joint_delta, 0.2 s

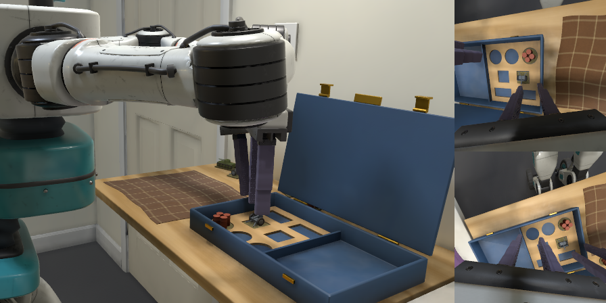R joints 96 71 -88 126 -84 95 -103, 357 -294 101, 0 0 -100, 37 93 0, 44. L joints 95 -4 -96 75 -81 71 -91, 442 -147 67, 1 -24 -97, -20 95 -23, 39. Torso joints 274. Base. Camera -64 -913 364, 48 84 -23, 87 -49 3

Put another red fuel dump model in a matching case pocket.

R503431487477497488564503 L504565496542504494568500 B500500500
